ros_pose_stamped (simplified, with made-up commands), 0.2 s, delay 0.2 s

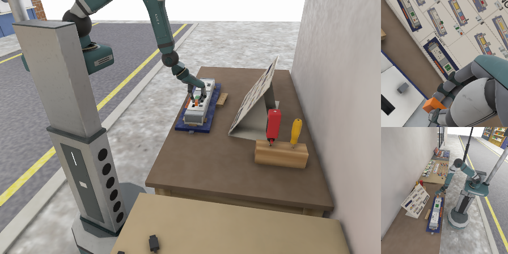R 241 -466 132, -2 0 -100, 36 -93 -1, 10, tips 15 33 125, 24 59 126, 7 59 126. Base. Camera -749 -941 688, 75 39 -54, 44 -90 -3
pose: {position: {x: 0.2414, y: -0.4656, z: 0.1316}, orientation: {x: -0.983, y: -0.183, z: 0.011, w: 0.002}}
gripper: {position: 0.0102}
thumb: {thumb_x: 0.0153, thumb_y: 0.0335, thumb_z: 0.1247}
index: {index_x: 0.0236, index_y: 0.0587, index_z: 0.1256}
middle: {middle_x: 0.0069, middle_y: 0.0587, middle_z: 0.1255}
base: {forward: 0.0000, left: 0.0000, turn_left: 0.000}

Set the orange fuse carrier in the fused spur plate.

pose: {position: {x: 0.2409, y: -0.4657, z: 0.1316}, orientation: {x: -0.983, y: -0.184, z: 0.010, w: 0.002}}
gripper: {position: 0.0000}
thumb: {thumb_x: 0.0162, thumb_y: 0.0410, thumb_z: 0.1226}
index: {index_x: 0.0230, index_y: 0.0548, index_z: 0.1245}
middle: {middle_x: 0.0066, middle_y: 0.0551, middle_z: 0.1242}
base: {forward: 0.0856, left: -0.0031, turn_left: -0.074}
